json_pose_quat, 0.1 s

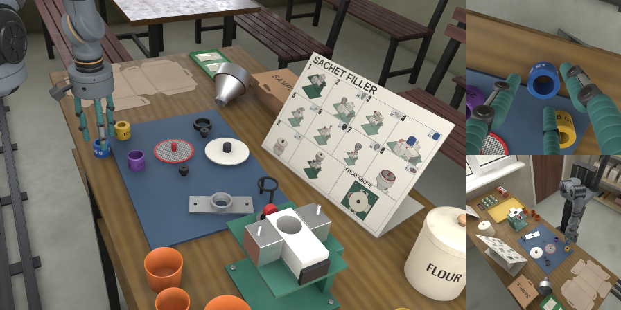R 424 259 54, 0 -1 -100, -81 58 0, 57. Base. Camera 206 -679 710, 45 66 -60, 85 -52 7
{"arm": {"position": [0.424, 0.259, 0.054], "rotation": [0.002, 0.456, -0.890, 0.003], "gripper": 0.057}, "base": [0.000, 0.000, 0.000]}

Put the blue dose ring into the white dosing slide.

{"arm": {"position": [0.425, 0.259, 0.048], "rotation": [0.001, 0.456, -0.890, 0.002]}}
